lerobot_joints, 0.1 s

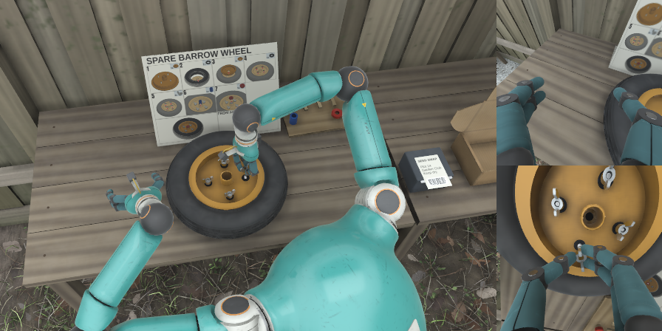R joints 141 60 -86 110 -65 87 -95, 443 -72 115, 0 0 -100, 99 -11 0, 6, tips 0 -12 145, 12 10 146, -12 12 146. L joints 87 87 -23 134 -115 84 -30, 543 229 199, 81 -11 -58, -14 -99 -1, 105, tips 0 62 145, 12 -60 147, -12 -60 147. Torso joints 345. Base. Camera -115 394 1246, 42 -36 -84, -64 -77 1
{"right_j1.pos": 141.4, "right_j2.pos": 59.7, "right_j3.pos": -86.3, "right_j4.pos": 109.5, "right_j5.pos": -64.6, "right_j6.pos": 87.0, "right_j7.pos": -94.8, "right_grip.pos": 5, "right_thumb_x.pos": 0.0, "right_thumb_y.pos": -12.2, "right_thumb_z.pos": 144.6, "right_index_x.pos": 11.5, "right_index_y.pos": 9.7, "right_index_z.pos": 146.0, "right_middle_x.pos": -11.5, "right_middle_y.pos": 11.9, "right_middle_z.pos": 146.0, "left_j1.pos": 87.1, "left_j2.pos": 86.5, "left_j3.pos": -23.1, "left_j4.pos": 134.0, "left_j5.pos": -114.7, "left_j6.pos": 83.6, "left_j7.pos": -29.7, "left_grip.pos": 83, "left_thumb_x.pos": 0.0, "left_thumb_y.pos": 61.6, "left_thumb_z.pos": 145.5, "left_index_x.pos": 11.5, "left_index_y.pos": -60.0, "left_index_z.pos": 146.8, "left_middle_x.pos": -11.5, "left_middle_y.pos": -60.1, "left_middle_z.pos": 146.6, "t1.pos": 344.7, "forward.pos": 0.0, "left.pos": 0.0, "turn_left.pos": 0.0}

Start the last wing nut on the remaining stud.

{"right_j1.pos": 141.0, "right_j2.pos": 59.7, "right_j3.pos": -86.4, "right_j4.pos": 109.8, "right_j5.pos": -64.9, "right_j6.pos": 86.7, "right_j7.pos": -94.6, "right_grip.pos": 0, "right_thumb_x.pos": 0.0, "right_thumb_y.pos": -1.4, "right_thumb_z.pos": 140.0, "right_index_x.pos": 11.5, "right_index_y.pos": 1.4, "right_index_z.pos": 142.3, "right_middle_x.pos": -11.5, "right_middle_y.pos": 2.3, "right_middle_z.pos": 142.5, "left_j1.pos": 87.1, "left_j2.pos": 86.5, "left_j3.pos": -23.1, "left_j4.pos": 134.0, "left_j5.pos": -114.7, "left_j6.pos": 83.6, "left_j7.pos": -29.7, "left_grip.pos": 83, "left_thumb_x.pos": 0.0, "left_thumb_y.pos": 61.8, "left_thumb_z.pos": 145.0, "left_index_x.pos": 11.5, "left_index_y.pos": -60.6, "left_index_z.pos": 146.7, "left_middle_x.pos": -11.5, "left_middle_y.pos": -59.9, "left_middle_z.pos": 146.7, "t1.pos": 344.7, "forward.pos": -0.1, "left.pos": 0.1, "turn_left.pos": 0.0}
